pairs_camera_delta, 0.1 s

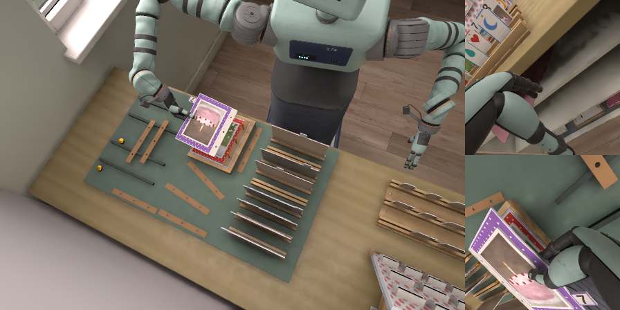R -141 -130 1101, 90 41 -13, -2 33 94, 0, tips 13 32 104, 17 45 105, 4 44 105. L 631 -5 1136, 10 37 92, 26 -91 33, 81, tips 13 10 103, 18 -89 104, 3 -90 105. Base. Camera 1832, -10 -37 -92

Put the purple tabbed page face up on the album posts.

R: position x=+20 y=+9 z=-6 rotation rx=-2.1 ry=-0.5 rz=+0.2 grip=-1 thumb thumb_x=+0 thumb_y=+11 thumb_z=-4 index index_x=+0 index_y=-6 index_z=-3 middle middle_x=+0 middle_y=-5 middle_z=-2 | L: position x=+0 y=+0 z=+0 | base forward=+0 left=+0 turn_left=+0.0
